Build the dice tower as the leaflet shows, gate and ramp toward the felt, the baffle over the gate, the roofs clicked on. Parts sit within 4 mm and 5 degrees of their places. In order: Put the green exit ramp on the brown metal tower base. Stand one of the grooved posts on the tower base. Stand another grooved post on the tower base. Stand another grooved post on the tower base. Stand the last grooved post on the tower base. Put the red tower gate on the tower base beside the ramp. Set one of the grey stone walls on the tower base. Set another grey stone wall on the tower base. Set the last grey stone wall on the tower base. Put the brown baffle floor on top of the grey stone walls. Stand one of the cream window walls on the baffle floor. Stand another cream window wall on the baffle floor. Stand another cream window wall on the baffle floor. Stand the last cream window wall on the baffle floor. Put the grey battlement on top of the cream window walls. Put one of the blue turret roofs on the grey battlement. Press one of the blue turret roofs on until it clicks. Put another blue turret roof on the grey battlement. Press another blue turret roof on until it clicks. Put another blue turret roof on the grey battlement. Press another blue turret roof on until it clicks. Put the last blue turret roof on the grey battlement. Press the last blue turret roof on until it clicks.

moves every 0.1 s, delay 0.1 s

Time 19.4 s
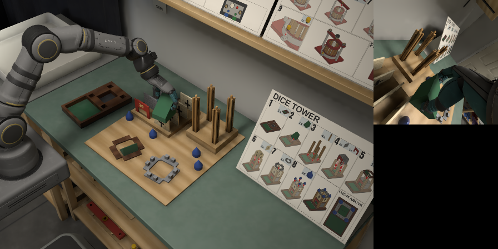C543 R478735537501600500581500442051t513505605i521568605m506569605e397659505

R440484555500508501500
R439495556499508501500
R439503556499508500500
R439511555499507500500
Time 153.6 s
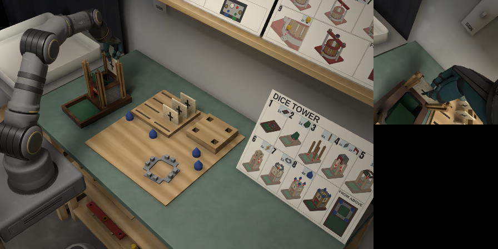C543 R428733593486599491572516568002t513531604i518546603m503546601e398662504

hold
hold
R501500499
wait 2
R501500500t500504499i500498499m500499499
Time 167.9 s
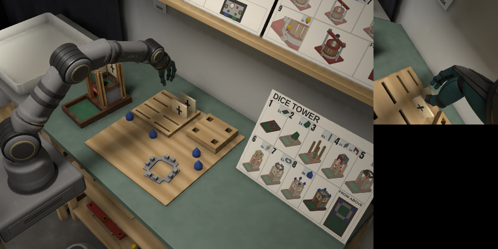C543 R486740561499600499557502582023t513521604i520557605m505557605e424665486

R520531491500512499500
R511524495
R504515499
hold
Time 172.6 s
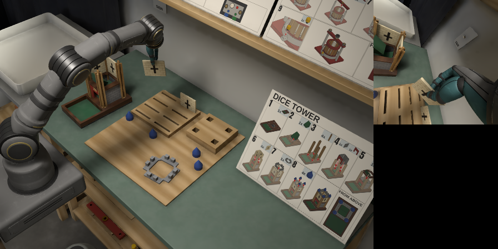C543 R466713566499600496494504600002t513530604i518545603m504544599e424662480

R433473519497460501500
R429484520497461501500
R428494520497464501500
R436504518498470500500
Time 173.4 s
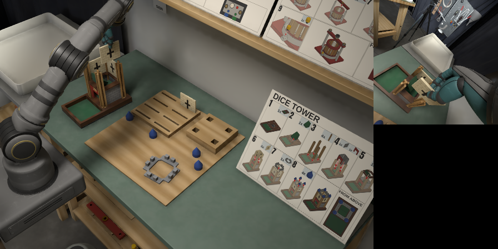C543 R427709577504600492431508572002t513530604i518545603m504544599e421665490

hold
hold
R500500499
R500500499
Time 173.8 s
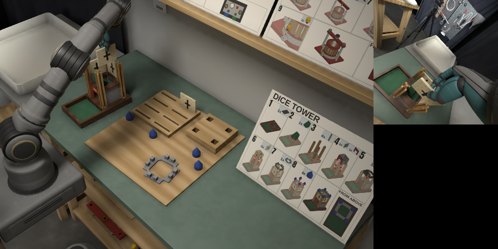C543 R426710577503600492430508571002t513530604i518545603m504544599e421665490

hold
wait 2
R500502500497499498500
R500504500494498496500
R499507500492497495500
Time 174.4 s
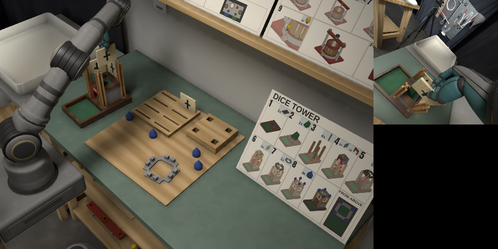C543 R426711577505599490430511570002t513530604i518545603m504544599e420666492

R499507500493498496500
R500507499
R501507499
R501507499
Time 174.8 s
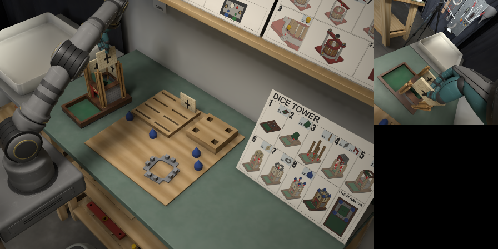C543 R426713577508598484429517568002t513530604i518545603m504544599e420667495

R500507500
R500507499
R500506500
hold
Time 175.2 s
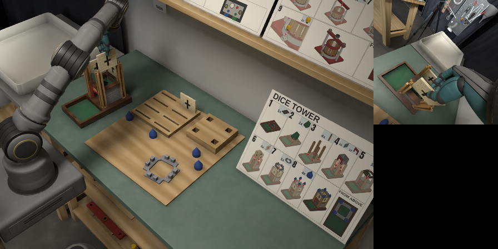C543 R426716577508598483429518568002t513530604i518545603m504544599e420667494

hold
hold
R501500499
hold
hold
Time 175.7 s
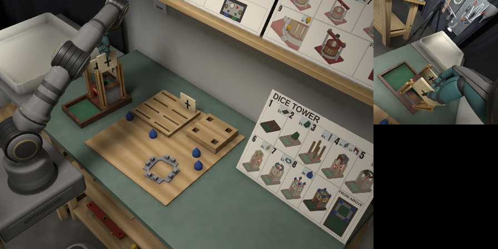C543 R426717577508598484429518568002t513530604i518545603m504544599e420668494

hold
R500507499
R500516499
R500528499
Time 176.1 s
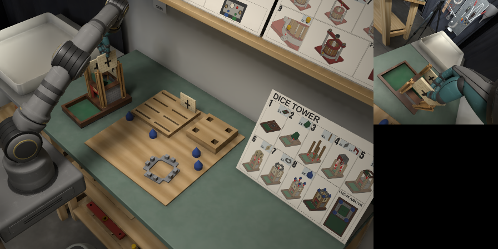C543 R426719577508598484429518568002t513530604i518545603m504544599e420668494

R501536500
R501538500
R501536500
R500527499
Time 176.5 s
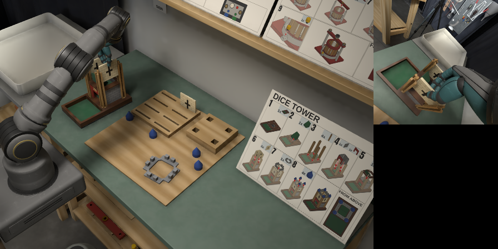C543 R426731577508598483429518568002t513530604i518545603m504544599e422670494

R500519499
R500511499
hold
hold
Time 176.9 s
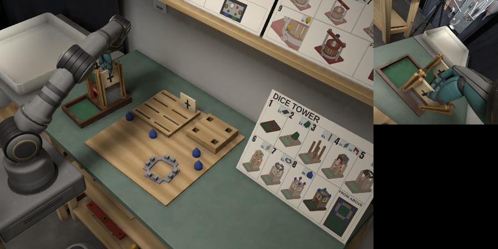C543 R426735577508598484429517568002t513529604i518545603m504544599e423671495

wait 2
R500501499t500503499i500499499m500499500
R500502499t500501500i500501500m500500501
R501501500t500499500m500501500
R501499500t500498500i500502501m500502500
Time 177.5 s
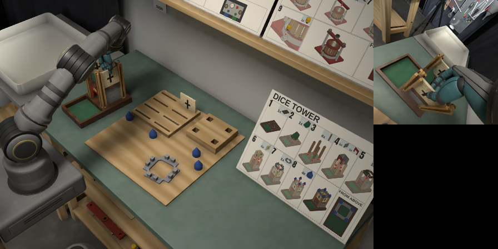C543 R426735577508598484429518568004t513528605i518546603m504544600e423671495

R501494500t500498500i500502501m500503500
R500490499t500497500i500503500m500503500
R500483499t500494500i501506501m500507503
R501478499i501507501m501507504
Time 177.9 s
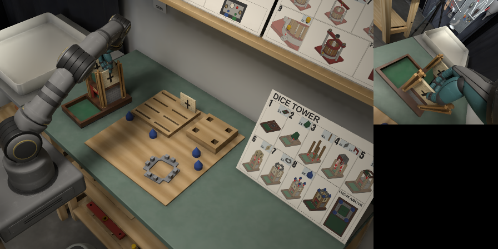C543 R426732577509598484429518568014t513524605i518550604m504550601e423670494

R508475499501503501500i502507502m501507504
R517474498501507501500m501505503
R533473495502515501500i501503501
R547473493502522501500m500502501
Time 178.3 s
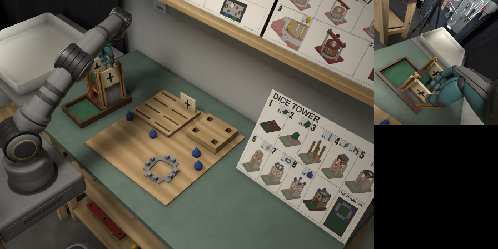C543 R430725577507598484433516573022t513522605i520556605m505556605e422669493

R560476491503529501500
R567482491504533501500m500501500
R570490490504536500500
R569497490504537500500
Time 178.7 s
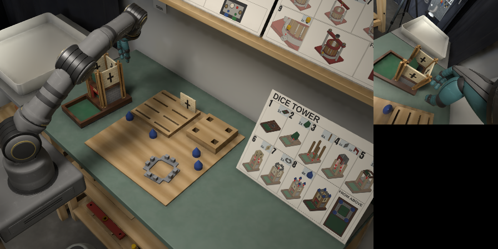C543 R450719574501599486462513591023t513521605i520557606m505557605e425668489

R566505490504537499500
R564512491505537499500
R562519491505537498500
R560525491505537498500
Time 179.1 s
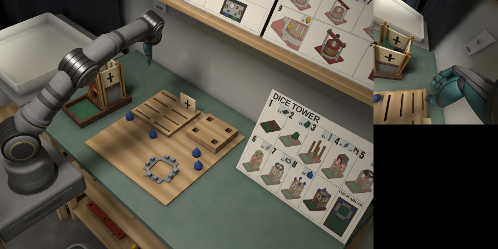C543 R473722571496600493507508599023t513521605i520557606m505557605e427669487

R558532491504538497500
R556538492503537497500
R553545492503536496500
R549549493503533496500
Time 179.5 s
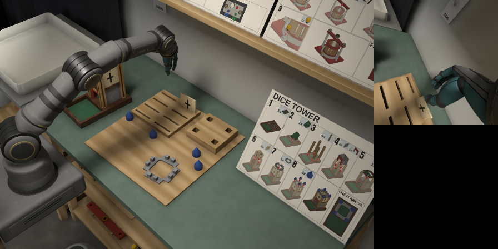C543 R491734568497600498546504589023t513521605i520557606m505557605e430673488

R540549495503528496500
R530545496502522497500
R518537498501514498500
R509528499500508499500
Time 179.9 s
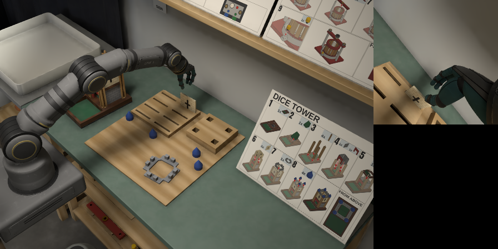C543 R500748567499600500566500575023t513521605i520557606m505557605e431679493

R503517500
R501508499
R500503499
hold
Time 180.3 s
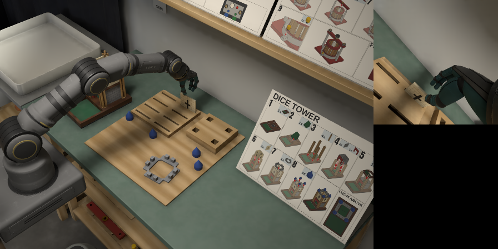C543 R501751567499600500567500574023t513521605i520557606m505557605e431681494

hold
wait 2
R499509500500500499500t500505500i500496500m500496500
R499519500t500505499i500497499m500498499
R499525500t500502500i500498500m500499500
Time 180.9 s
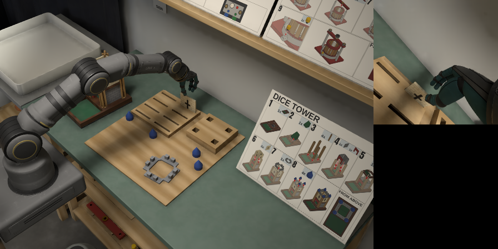C543 R501755567500600500567500574016t513525604i520554605m505554605e432682494

R500523500t500501500i500499500m500499500
R500515500t500505499i500497500m500498500
Rt500499500i500499500m500501500
Rt500504499i500498499m500499499
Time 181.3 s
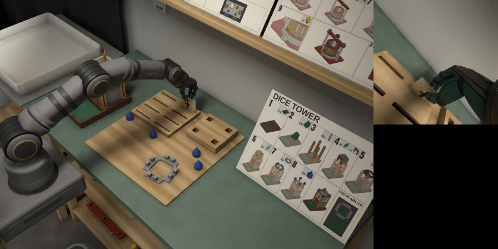C543 R501760567500600500567500574013t513527604i520552605m505554605e432684495

Rt500499500i501500500m500499500
Rt500502500i500499500m500499500
Rt500505499i500497500m500498500
Rt500504500i498496498m499496498
Rt500504500i498496499m499496498
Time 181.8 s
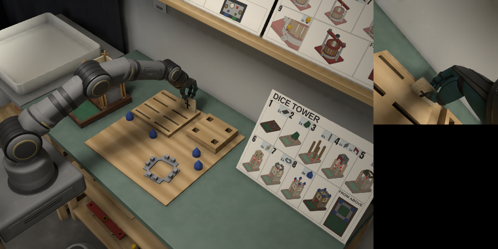C543 R501760567500600500567500574007t513531603i520549605m505552604e432684495

Rt500504500i499496498m499496498
Rt500505499i499496498m499496498
Rt500506499i499496498m499496498
Rt500507498i499496499m500496498
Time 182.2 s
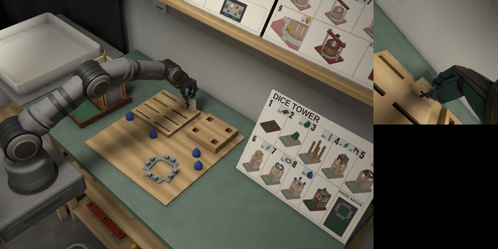C543 R501760567500600500567500574003t513532604i518547603m504547602e432684495

Rm500496498
hold
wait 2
R500494499
R500488499
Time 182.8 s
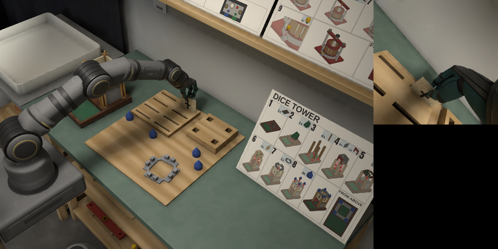C543 R501760567500600500567500574002t512532604i518547604m504547602e432684495

R500479499
R500472500
R495466502
R487460504
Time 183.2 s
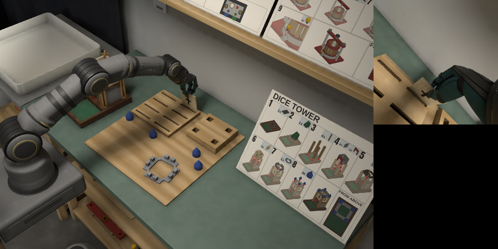C543 R500752567500600500567500574002t512532604i518547604m504547601e431681494

R474453508499501501500
R462446511
R452442513
R445442514500501502500
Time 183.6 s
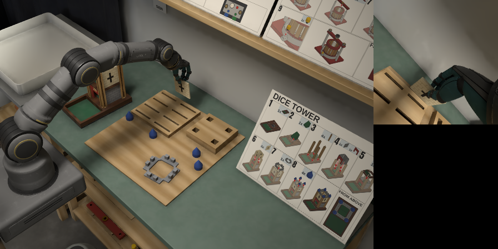C543 R490736571500600500568500573002t512532604i518547604m504547601e423670494

R440445514
R435449514499502502500
R432453512499502502500
R429457511
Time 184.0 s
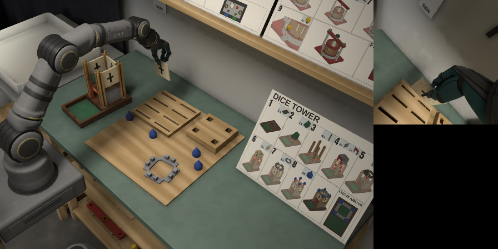C543 R467718576498600499569502572002t512532604i518547604m504547601e410658492

R426462509499501502500
R424468508499501503500
R421475506
R420481504499501502500
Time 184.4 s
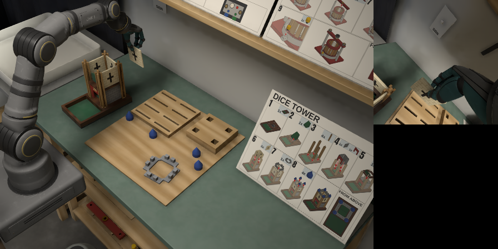C543 R446708578496600499570503571002t512532604i518547604m504547601e398652488

R421489501499501502500
R424496499
R434504497499501502500
R446508497
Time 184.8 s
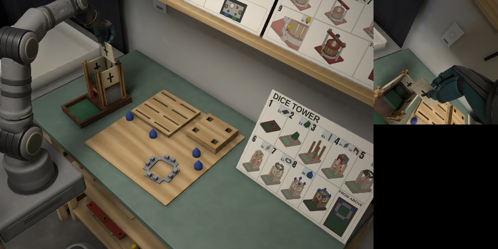C543 R418706578495600498571505570002t512532604i518547604m504547601e390648483

R464512497
R479513498
R491510499
R497506499
